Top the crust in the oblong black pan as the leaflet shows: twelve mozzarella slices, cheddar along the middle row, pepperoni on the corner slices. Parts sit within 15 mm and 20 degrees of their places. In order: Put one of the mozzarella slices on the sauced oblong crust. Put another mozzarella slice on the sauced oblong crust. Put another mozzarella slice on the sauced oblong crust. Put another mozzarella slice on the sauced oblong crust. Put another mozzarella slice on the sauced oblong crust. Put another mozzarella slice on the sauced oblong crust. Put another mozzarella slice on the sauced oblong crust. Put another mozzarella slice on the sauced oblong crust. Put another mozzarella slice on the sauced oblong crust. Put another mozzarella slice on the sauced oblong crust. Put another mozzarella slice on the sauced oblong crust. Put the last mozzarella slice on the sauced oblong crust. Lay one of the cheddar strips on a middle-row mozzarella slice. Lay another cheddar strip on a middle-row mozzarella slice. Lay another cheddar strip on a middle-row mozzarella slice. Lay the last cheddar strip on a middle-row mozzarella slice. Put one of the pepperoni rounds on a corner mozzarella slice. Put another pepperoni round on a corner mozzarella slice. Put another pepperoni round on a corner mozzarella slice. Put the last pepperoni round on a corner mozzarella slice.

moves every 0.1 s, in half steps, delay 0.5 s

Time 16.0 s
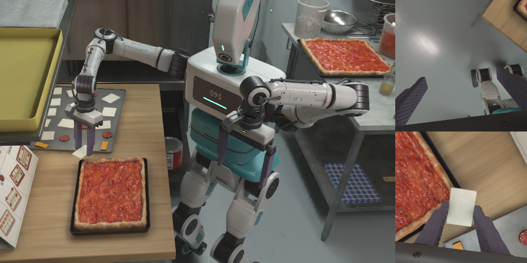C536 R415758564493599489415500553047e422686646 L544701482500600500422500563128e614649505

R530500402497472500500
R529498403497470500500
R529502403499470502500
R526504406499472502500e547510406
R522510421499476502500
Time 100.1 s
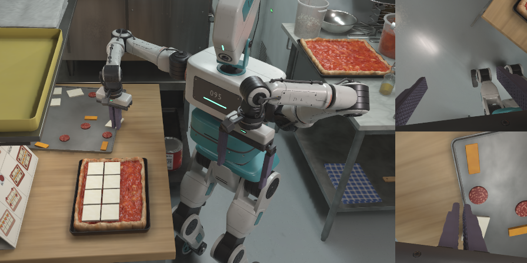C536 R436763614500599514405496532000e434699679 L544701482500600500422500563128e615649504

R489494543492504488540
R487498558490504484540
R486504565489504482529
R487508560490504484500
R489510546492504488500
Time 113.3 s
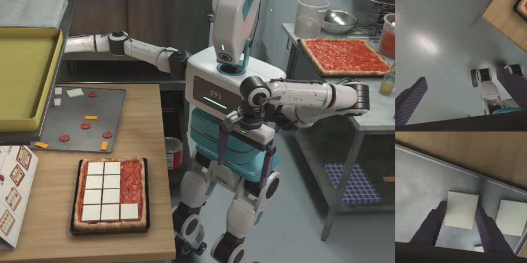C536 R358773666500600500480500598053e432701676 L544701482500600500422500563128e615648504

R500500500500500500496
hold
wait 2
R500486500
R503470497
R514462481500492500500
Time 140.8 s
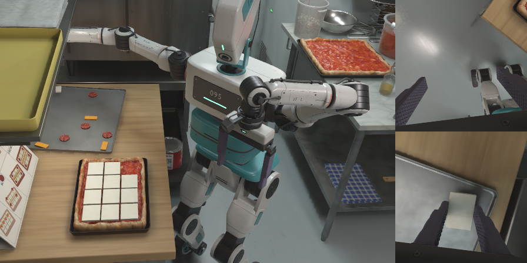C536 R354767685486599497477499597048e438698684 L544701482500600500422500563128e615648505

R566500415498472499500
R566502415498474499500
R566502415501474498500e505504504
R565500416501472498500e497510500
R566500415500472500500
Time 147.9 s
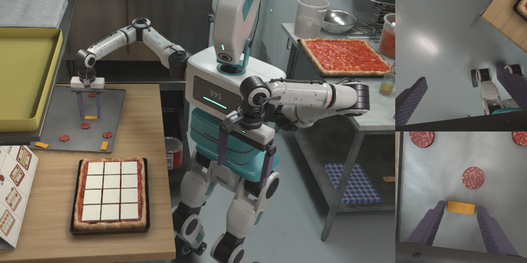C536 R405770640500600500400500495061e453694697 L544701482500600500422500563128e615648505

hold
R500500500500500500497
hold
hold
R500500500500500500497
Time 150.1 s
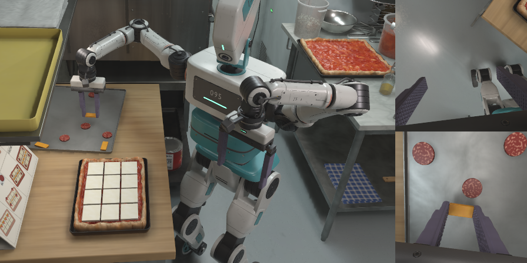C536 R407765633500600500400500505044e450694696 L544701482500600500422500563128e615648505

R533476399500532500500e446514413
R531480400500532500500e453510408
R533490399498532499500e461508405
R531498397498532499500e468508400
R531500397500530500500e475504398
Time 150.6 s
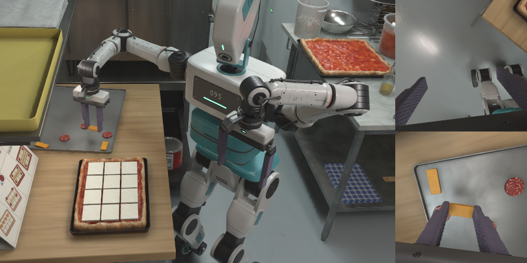C536 R416761605500600500406500533044e435699680 L544701482500600500422500563128e615648505

R533500396499530502500e483504398
R534500397497532500500
R534500397498532499500
R531500397500530500500
R531500397499530502500
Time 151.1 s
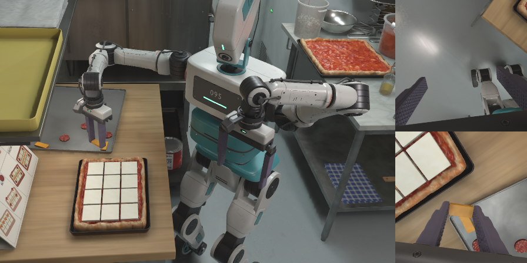C536 R425758577500600501420500560044e422702653 L544701482500600500422500563128e615648504

R531500397497532500500
R534500397497532500500
R533500396499530502500
R531500397499530502500
R531502397497530500500
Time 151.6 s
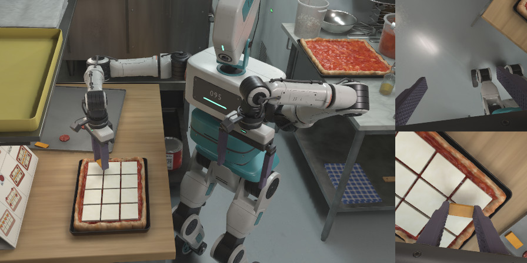C536 R434758548500600502441499581044e421703623 L544701482500600500422500563128e614649505

R529504400496530502500e561484412
R524506415497526503500e560484428
R518510434499520502500
R513516458497514500500
R504516477497508500500
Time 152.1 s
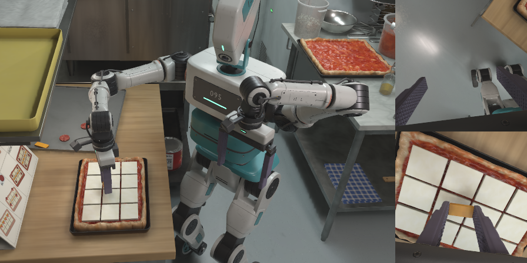C536 R443758519501600502468499595044e431702595 L544701482500600500422500563128e614649505

hold
hold
R500500500
hold
R500502500
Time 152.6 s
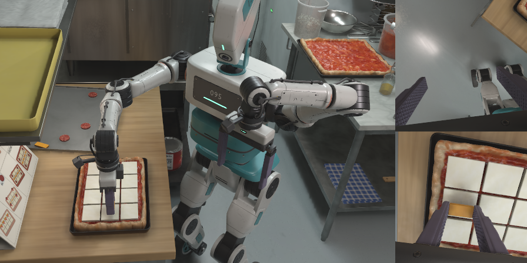C536 R449761501500600501487499599044e446700576 L544702482500600500422500563128e615648504

R500508500
R498514499499500502513
R498512499
R500506500
hold
R500502500
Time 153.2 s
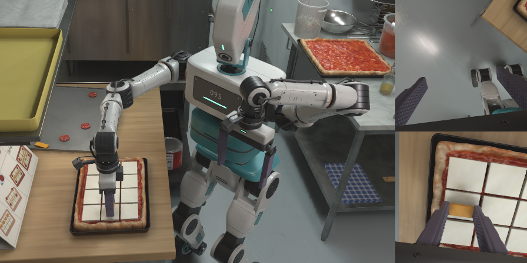C536 R448762501500600500488500599044e447701575 L544701482500600500422500563128e615648504

hold
R500500500
hold
hold
hold
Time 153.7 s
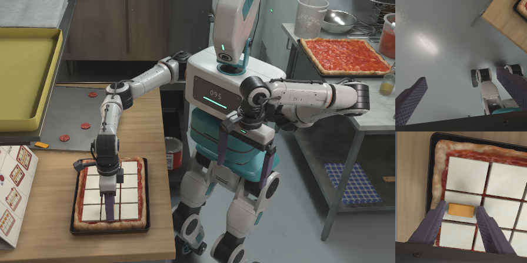C536 R448764501500600500488500599057e447702576 L544701482500600500422500563128e615648504

hold
R500484500
R499470504
R493472529500502500500
R486482559500504500460
R479490585501504498460
R477496599500504497460
R476500604501504498460e438510595
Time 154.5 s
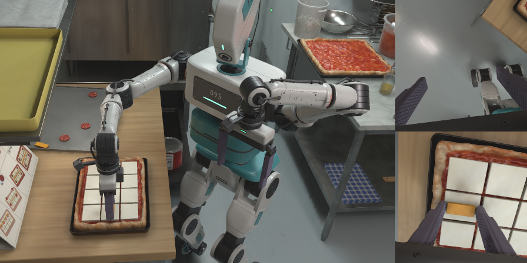C536 R448762501500600500487500599057e447702576 L544701482500600500422500563128e615648504

R475502605501504498468e448506596
R477502605501506498500e456502599
R477500605
R475500605504504498500
R475500605504506498500
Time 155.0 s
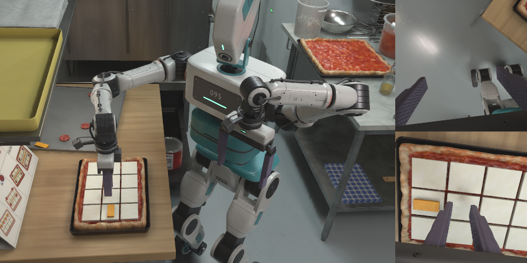C536 R444758520500600499491501600021e433703592 L544701482500600500422500563128e615648504

R476502607501506498500
R476502607501506498500
R475500605
R476500604503504500500
R476508604503506500500
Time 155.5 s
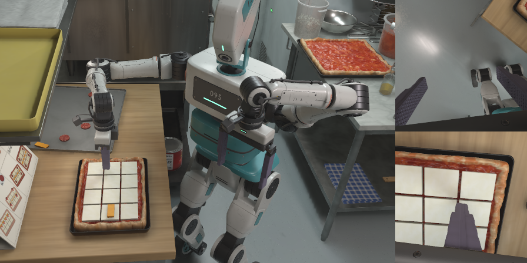C536 R437758549499600499495501600000e421704619 L544701482500600500422500563128e614649505

R477514599
R481526579501504498500
R488534553501504498500
R493532529
R498524511
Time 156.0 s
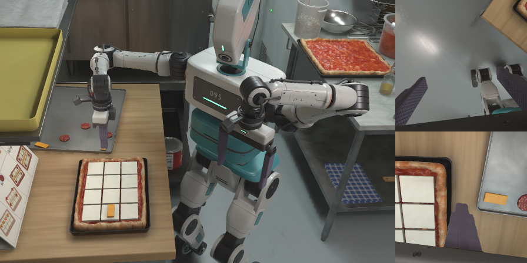C536 R431758578499600499500501600000e421703649 L544701482500600500422500563128e614649505

R500512503
R499504502
hold
hold
R498512499
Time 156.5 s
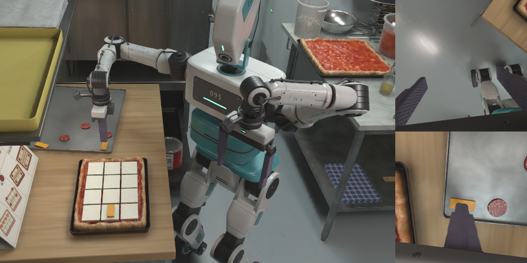C536 R427766594500600500503500600000e428702669 L544701482500600500422500563128e614649505

R497522500
R499522502
R499514502
R500508500
R500506500
R497504500
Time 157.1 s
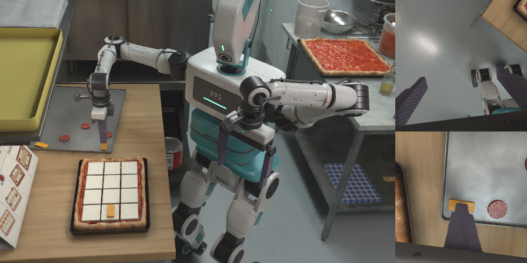C536 R427768594500600500503500600000e428703669 L544701482500600500422500563128e614649505

R492502503
R482500508
R474502512
R470502511
R472502510
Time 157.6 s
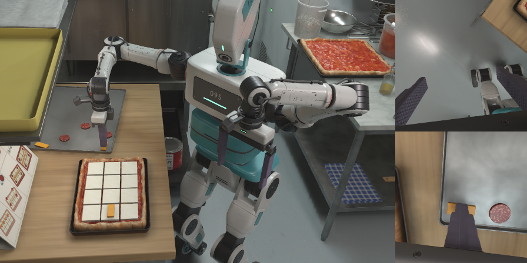C536 R426771594500600500503500600000e428703669 L544701482500600500422500563128e614649505

R479502508
R488500505
R495494503
R498486499500500500540
R501482498500500500540
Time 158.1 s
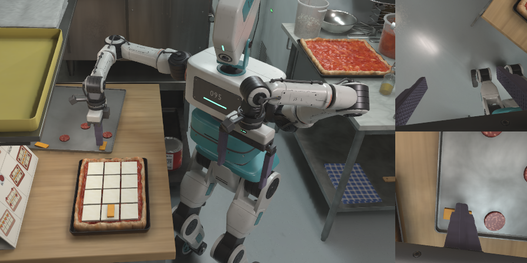C536 R421771596500600500503500600000e429703671 L544701482500600500422500563128e614649505

R500482500500500500540
R500490500500500500540
R500496500500500500537
hold
R500500500
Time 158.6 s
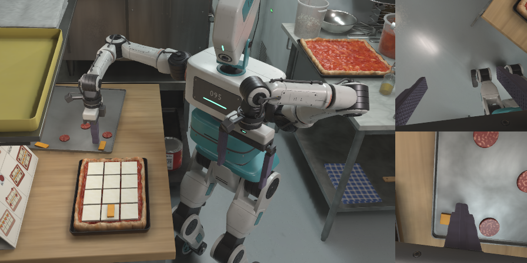C536 R418770597500600500503500600000e430702672 L544701482500600500422500563128e614649505

hold
hold
R504486498500500500460
R512474495500500500460
R526480488500502500460e494494489
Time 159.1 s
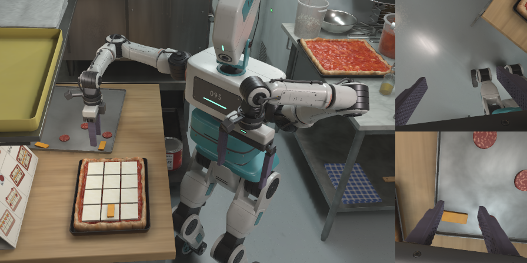C536 R418768597500600500503500600063e430702672 L544701482500600500422500563128e614649505

R534498485e492494488
R526512488500500500460
R511518496500500500467
R503512500
hold
hold
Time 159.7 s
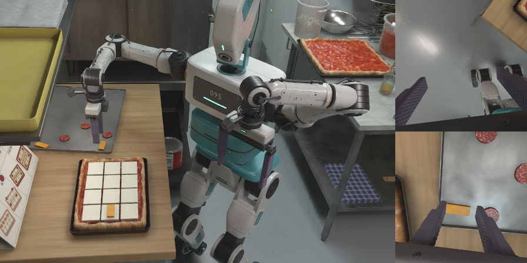C536 R422764596500600500504500600044e429701671 L544701482500600500422500563128e615648505

hold
hold
hold
R497512500
R497524500
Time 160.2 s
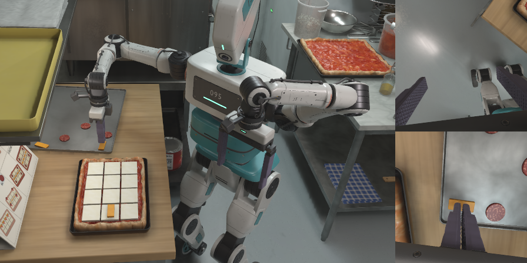C536 R425767595500600500504500600000e429701670 L544701482500600500422500563128e615648504

R499522502
R500516500
R500510500
R500506500
R499504502
R496504505
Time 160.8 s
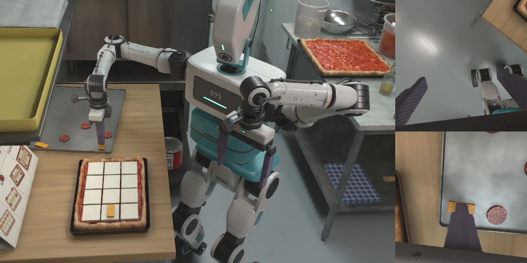C536 R424770595500600500504500600000e429702670 L544701482500600500422500563128e615648504

R493502508
R491502508
R489504509
R489504509
R489504512
